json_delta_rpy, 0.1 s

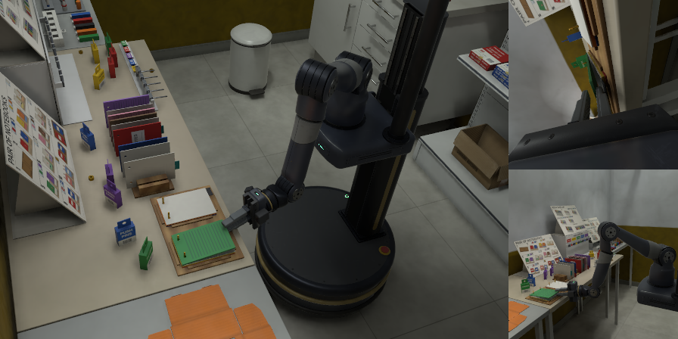R 586 320 37, 96 27 -12, -13 0 -99, 14. Base. Camera 961 1247 1182, -32 -66 -68, -93 37 7

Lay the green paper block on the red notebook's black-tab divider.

{"arm": {"position": {"x": -7.5, "y": -1.6, "z": 5.2}, "rotation": {"roll": -1.7, "pitch": -0.2, "yaw": 0.0}}}
